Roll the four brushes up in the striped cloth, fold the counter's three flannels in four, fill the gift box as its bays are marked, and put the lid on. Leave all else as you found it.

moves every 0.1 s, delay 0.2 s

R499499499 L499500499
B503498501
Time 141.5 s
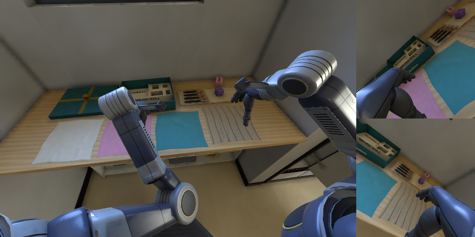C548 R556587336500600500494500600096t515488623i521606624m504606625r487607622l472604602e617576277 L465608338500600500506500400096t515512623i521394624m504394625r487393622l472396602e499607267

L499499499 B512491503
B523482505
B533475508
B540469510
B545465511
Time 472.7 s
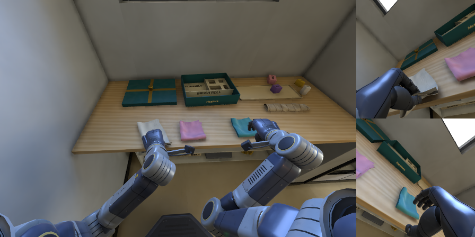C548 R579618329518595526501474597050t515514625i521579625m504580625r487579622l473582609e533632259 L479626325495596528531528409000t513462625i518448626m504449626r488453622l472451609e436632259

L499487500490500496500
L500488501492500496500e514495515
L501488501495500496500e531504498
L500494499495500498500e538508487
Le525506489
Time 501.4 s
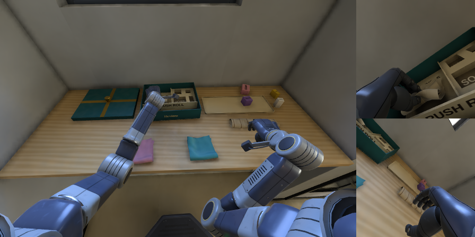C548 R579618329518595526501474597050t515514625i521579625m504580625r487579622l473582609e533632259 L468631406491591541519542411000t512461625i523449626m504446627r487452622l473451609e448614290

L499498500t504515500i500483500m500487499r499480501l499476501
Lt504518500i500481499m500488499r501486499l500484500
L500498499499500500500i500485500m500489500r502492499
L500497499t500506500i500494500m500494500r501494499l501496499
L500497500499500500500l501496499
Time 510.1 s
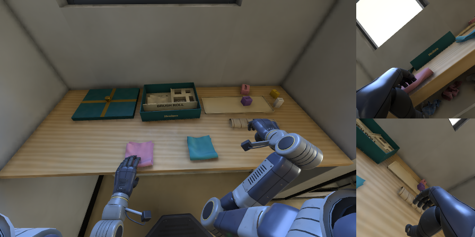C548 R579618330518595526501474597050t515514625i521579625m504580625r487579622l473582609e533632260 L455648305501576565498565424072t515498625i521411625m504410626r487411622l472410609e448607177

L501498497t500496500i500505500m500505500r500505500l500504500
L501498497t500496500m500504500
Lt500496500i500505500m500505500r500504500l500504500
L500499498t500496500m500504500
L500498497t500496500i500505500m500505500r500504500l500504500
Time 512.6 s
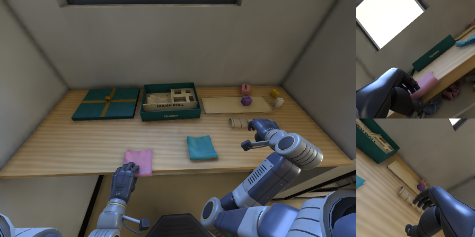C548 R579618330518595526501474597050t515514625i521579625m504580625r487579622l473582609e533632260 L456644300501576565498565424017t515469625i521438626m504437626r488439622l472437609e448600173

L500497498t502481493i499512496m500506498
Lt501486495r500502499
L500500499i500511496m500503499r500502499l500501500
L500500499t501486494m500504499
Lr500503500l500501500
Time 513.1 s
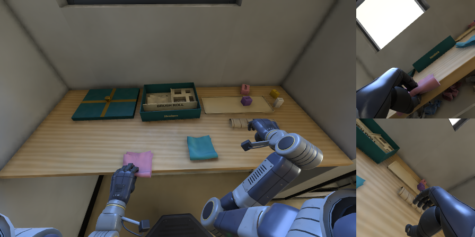C548 R579618330518595526501474597050t515514625i521579625m504580625r487579622l473582609e533632260 L456642299501576565498565424001t516459622i521443625m504443624r487445622l472444609e448599172

Li499512496l500502500
L500500499t501486494
Lm500504499
Lt501485494
Lm501505498r500502499
Li499513495r500503499l501501500
hold
Lt501484494
hold
L500499500
L500493501
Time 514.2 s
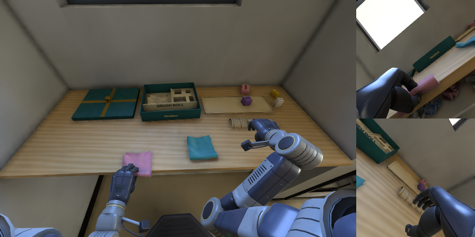C548 R579618330518595526501474597050t515514625i521579625m504580625r487579622l473582609e533632260 L456642299501576565498565424000t516459623i521443625m505444624r487447622l473447609e448599172

L500485502499500500500
L500478506
L501473511
L503471517
L504471522501499500500
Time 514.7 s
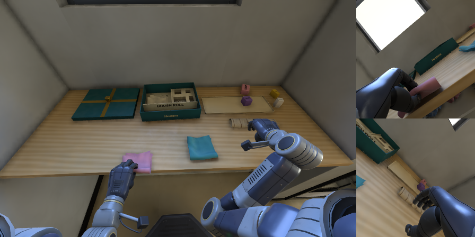C548 R579618330518595526501474597050t515514625i521579625m504580625r487579622l473582609e533632260 L456633302501577564498564423000t516458623i521443625m505444624r487449622l473447609e450600173

L504471525
L504472525
L505472525502500499500e518533537
L505473525e515533542
L504473525e505534548
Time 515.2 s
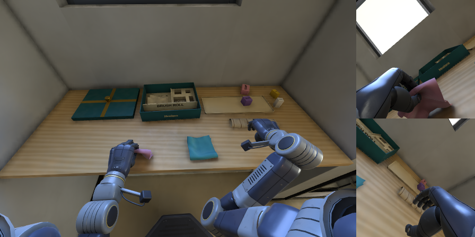C548 R579618330518595526501474597050t515514625i521579625m504580625r487579622l473582609e533632260 L458619314501576565499565424000t516458623i521443625m505444624r487449622l473447609e458613184

L505474526501500500500e494534555
L506477528501499500500
L507480530501499500500
L508482531
L510485532
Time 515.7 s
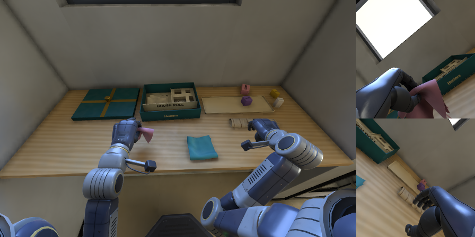C548 R579618330518595526501474597050t515514625i521579625m504580625r487579622l473582609e533632260 L461604331500575566500566425000t516458623i521443625m505444624r487449622l473447609e454634220

L510488533501499500500
L511489534
L512488534
L511489534
L510490534500499500500
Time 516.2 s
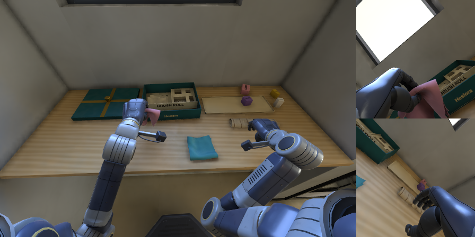C548 R579618329518595526501474597050t515514625i521579625m504580625r487579622l473582609e533632260 L467598351499575566501566425000t516458623i521443625m505444624r487449622l473447609e435634253

L510490534
L507492534
L504495535
L501498536501500500500
L499499536
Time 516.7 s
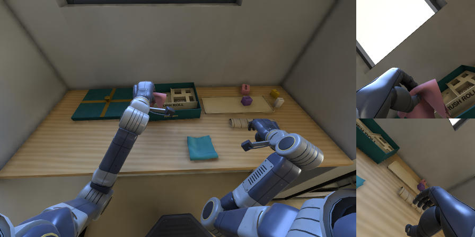C548 R579618329518595526501474597050t515514625i521579625m504580625r487579622l473582609e533632260 L471594371498575566501566425000t516458623i521443625m505444624r487449622l473447609e432625274

L498501536e496485520
L497502536
L495502536
L496503536
L497505536
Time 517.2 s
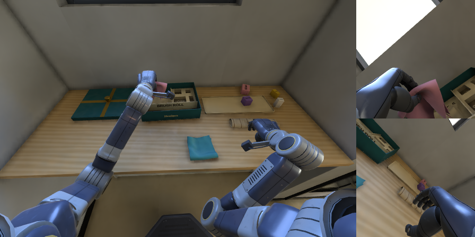C548 R579618329518595526501474597050t515514625i521579625m504580625r487579622l473582609e533632260 L470595392498575566502566425000t516458623i521443625m505444624r487449622l473447609e431616285

L497506535
L496508535
L497509532
L498506518
L499501504
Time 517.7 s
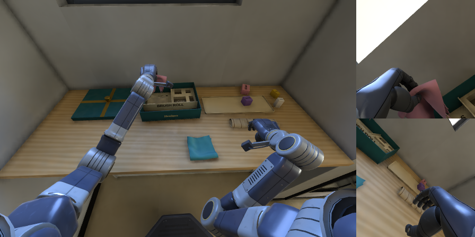C548 R579618329518595526501474597050t515514625i521579625m504580625r487579622l473582609e533632259 L468598412498575566502566425000t516458623i521443625m505444624r487449622l473447609e434608294

hold
L499500498
hold
hold
hold
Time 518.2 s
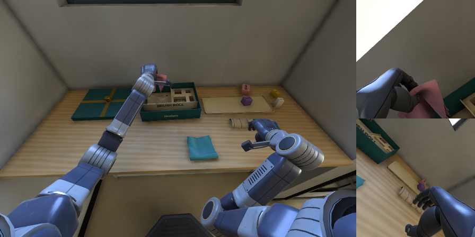C548 R579618329518595526501474597050t515514625i521579625m504580625r487579622l473582609e533632260 L468599413498575566501567425000t516458623i521443625m505444624r487449622l473447609e434607295

L499504515e503489509
L498509529e508480516
L498511530e511479515
L497512525
L498513517
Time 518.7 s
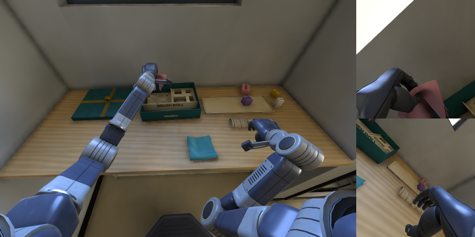C548 R579618329518595526501474597050t515514625i521579625m504580625r487579622l473582609e533632259 L467603423498575566501566425000t516458623i521443625m505444624r487449622l473447609e437601299

L499513511
L499513507
L500511504
L499510501
L500510499
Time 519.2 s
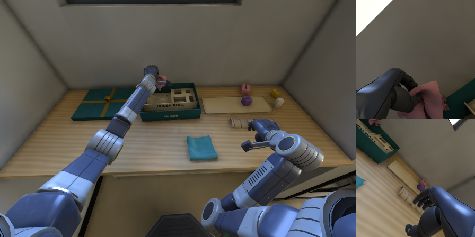C548 R579618329518595526501474597050t515514625i521579625m504580625r487579622l473582609e533632259 L466611430498575566501566425000t516458623i521443625m505444624r487449622l473447609e442597302

L500510496
L500510494
L499509492499499500500
L500508490498500500500
L501506490
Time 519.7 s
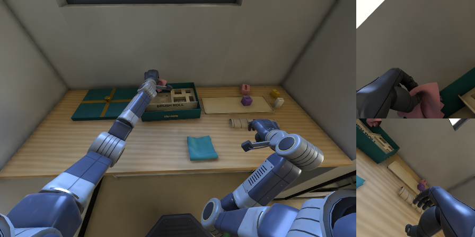C548 R579618329518595526501474597050t515514625i521579625m504580625r487579622l473582609e533632259 L466617429498575566502566425000t516458623i521443625m505444624r487449622l473447609e443600301

L501507490499500500500
L500507490498500500500
L500507489498500500500
L500506489497500500500
L501506489496500500500
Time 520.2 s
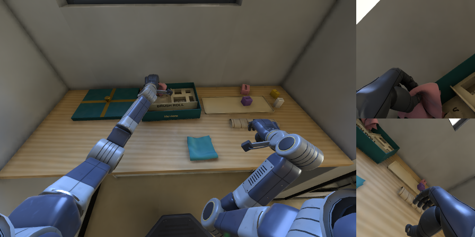C548 R579618329518595526501474597050t515514625i521579625m504580625r487579622l473582609e533632259 L467621424498577564502564423000t516458623i521443625m505444624r487449622l473447609e440605297

L501505490497500500500
L501506490497500500500
L500507489496500500500
L501506489496500500500
L501506489496500500500
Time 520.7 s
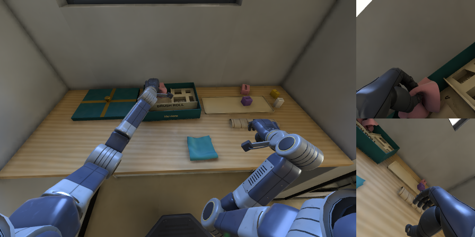C548 R579618329518595526501474597050t515514625i521579625m504580625r487579622l473582609e533632259 L467625418498581558502558419000t516458623i521443625m505444624r487449622l473447609e438608294

L500506490495500499500
L500505490493500499500
L501505490493500500500
L501504491494500500500
L501504491494500500500
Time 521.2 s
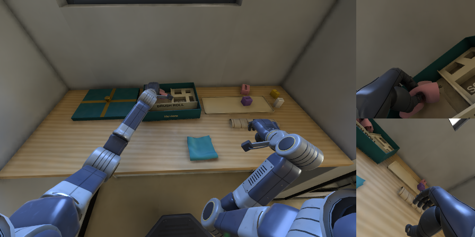C548 R579618329518595526501474597050t515514625i521579625m504580625r487579622l473582609e533632259 L468629412499587549502549413000t516458623i521443625m505444624r487449622l473447609e437610293

L501503492495500500500e497497502
L501502494496500500500
hold
hold
hold
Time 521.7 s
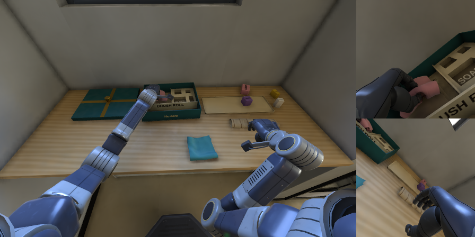C548 R579618329518595526501474597050t515514625i521579625m504580625r487579622l473582609e533632259 L468631409499591542502542409000t516458623i521443625m505444624r487449622l473447609e436609293

hold
hold
L499498499
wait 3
Lt501487495i500511496m500503499r500499500l499498500
Lt500500499i500501499m499496500r500491500l498491501
L500498498t499514501i500489500m499488501r500484501l499483501
L500497498499500500500t499519502i500486500m500487501r500481500l500483500
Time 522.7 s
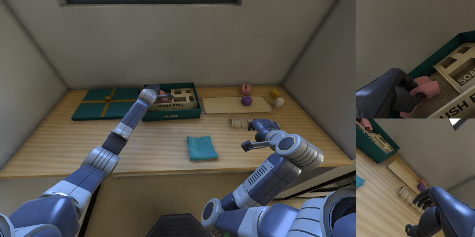C548 R579618329518595526501474597050t515514625i521579625m504580625r487579622l473582609e533632259 L468631409499591542502542409001t516459623i521443625m504443625r487446622l472445609e436609293

L500498499t499519502i500485500m500489501r501488499
L501498499t500510501i500493500r501494499l501494499
L501498499t500503500
L500498499499500500500
L500498499
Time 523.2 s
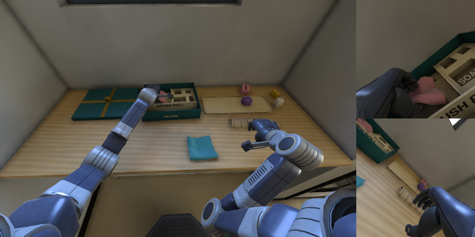C548 R579618329518595526501474597050t515514625i521579625m504580625r487579622l473582609e533632259 L468630409499591541502541409035t515478625i521428625m504429626r488428621l472427609e436609294

hold
L500498499
L500497498
L500495496
L500494494499500500500
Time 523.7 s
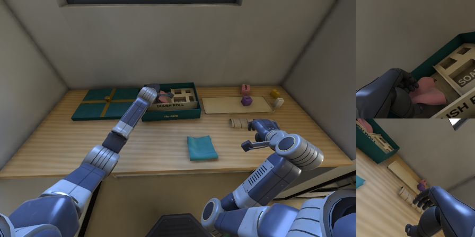C548 R579618329518595526501474597050t515514625i521579625m504580625r487579622l473582609e533632259 L469629409499592540502540408035t515478624i521428625m504429626r488428622l472426609e436608294

L501492492
L501489491
L501488489
L501487488
L501487487
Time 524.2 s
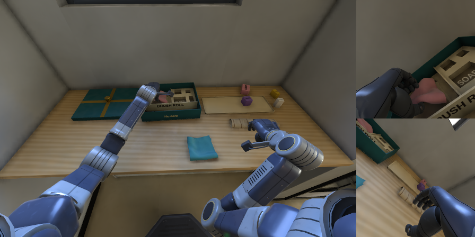C548 R579618329518595526501474597050t515514625i521579625m504580625r487579622l473582609e533632259 L469625405499592539502539408035t515478624i521428625m504429626r488428622l472426609e435609293

L501487487501500500500
L500487487
L501487487
L501487487
L501488487
